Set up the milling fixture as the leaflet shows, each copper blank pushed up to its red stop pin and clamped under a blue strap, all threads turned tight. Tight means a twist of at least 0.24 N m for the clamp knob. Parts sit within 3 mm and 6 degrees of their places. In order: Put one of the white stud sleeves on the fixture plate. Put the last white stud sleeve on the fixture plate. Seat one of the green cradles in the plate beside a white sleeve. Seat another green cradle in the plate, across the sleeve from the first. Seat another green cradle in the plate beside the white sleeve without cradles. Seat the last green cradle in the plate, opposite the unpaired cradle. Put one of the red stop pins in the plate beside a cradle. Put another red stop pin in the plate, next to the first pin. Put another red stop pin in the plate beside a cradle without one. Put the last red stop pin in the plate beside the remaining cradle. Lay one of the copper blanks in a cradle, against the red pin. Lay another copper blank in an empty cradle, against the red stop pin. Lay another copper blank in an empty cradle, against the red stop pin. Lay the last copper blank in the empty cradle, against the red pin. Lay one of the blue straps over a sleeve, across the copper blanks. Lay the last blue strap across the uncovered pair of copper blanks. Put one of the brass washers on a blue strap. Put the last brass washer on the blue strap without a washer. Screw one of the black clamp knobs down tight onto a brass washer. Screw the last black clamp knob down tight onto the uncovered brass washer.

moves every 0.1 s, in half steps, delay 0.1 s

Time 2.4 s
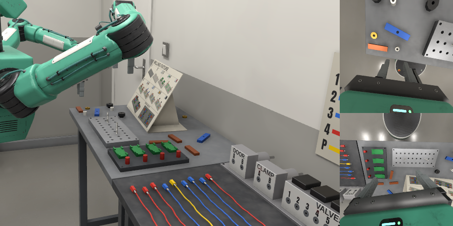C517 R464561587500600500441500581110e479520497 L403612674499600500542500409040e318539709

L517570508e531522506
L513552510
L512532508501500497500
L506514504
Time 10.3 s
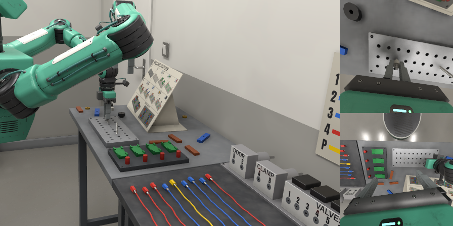C517 R464561587500600500441500581110e479520497 L441624635500600500541500409017e375536691

L497510499
L496510500
L498510501
L498510501
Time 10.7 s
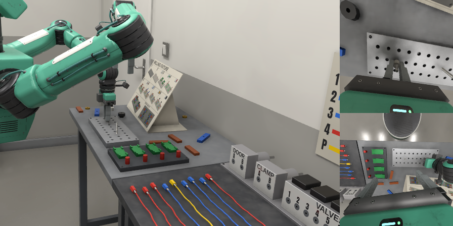C517 R464561587500600500441500581110e479520497 L441627635500600500541500409017e375537691

L497510499
L497506499
hold
hold
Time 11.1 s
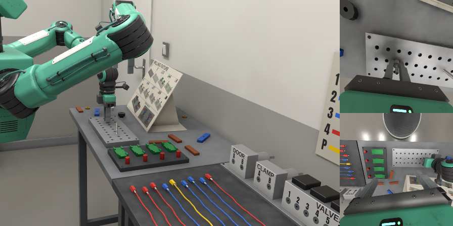C517 R464561587500600500441500581110e479520497 L441628635500600500541500409017e376538691

L497500499500500500514
L497498499
hold
hold
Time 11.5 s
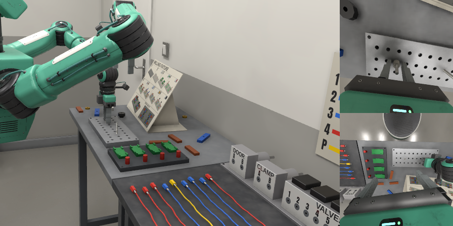C517 R464561587500600500441500581110e479520497 L441628635500600500541500409031e376538691

hold
hold
L498498501
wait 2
R485480496 L497472499
R467464490 L497446499e488472497
R443466485 L496434502
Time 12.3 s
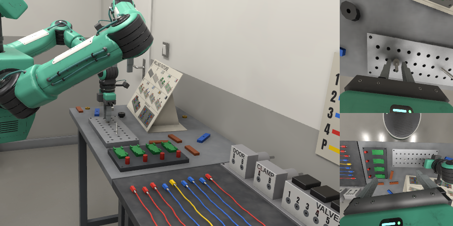C517 R461558586500600500441500581110e478518496 L442623635500600500541500409031e374535691

R426480480 L495436509500500500510
R423490479e485478496 L491450539
R428496481e485478496 L487466571
R440498487 L484482592
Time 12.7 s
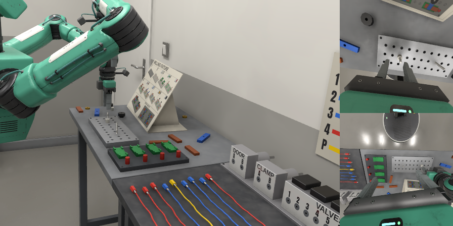C517 R447555582501600500441500581110e475515495 L440612641500600500541500409041e369531692

R454498490 L482494599e445514535
R475500493 L483500601e446514532
R489500496 L482498599e449516529
L482498599e452518525
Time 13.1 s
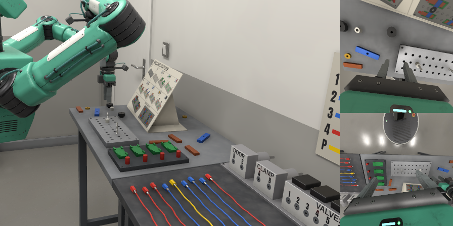C517 R440555580500600500441500581110e473512495 L436611665500600499541499409041e353534702

L483498601e457518521
L482500599e462520519
L484504599e466520517
R499498498 L489520594e480524513
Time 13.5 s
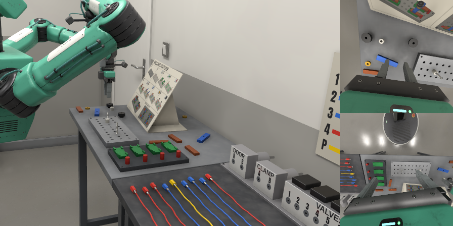C517 R439555580500600500441500581110e473512495 L433611685500600500541500409041e345537705

L495536583
L506554554
L514564527
L516554511
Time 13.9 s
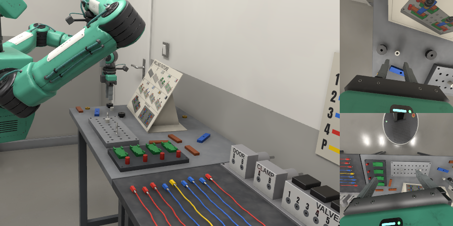C517 R440555580500600500441500581110e473512495 L434621700500600499541499409041e342543708

L514534507
L505516502
hold
L499498498
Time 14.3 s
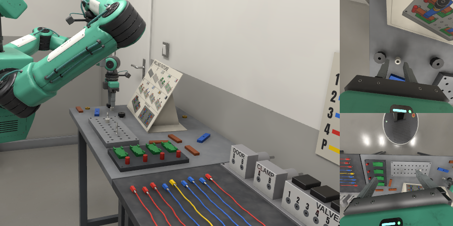C517 R440555580500600500441500581110e473512495 L436628702500600500541500409041e346548708

hold
hold
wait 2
R497498497 L498496496
hold
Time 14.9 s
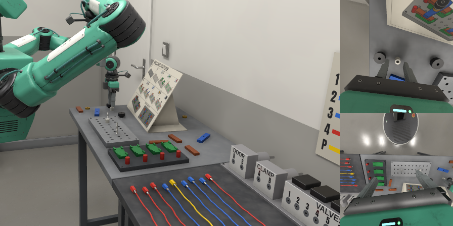C517 R440555580500600500441500581110e473512495 L436628702500600500541500409041e346548708

hold
hold
L500512496e512500497
L501524493
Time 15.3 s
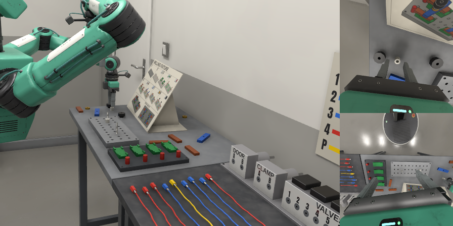C517 R439555580500600500441500581110e473512495 L436629701500600500541500409041e347548708

L501526493
L500522496
L499512498
hold
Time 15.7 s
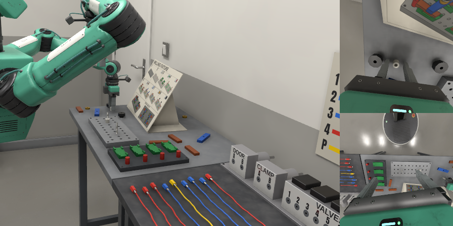C517 R439555580500600500441500581110e473512495 L437634701500600500541500409041e348550708

hold
L499498498500500500468
hold
hold
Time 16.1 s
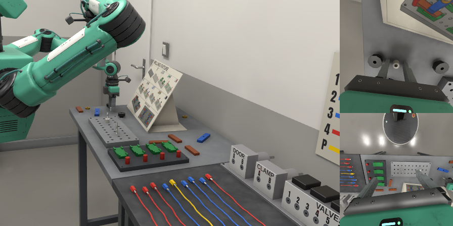C517 R439555580500600500441500581110e473512495 L437634701500600500541500409018e348550708

hold
hold
hold
L497470499
L499440498
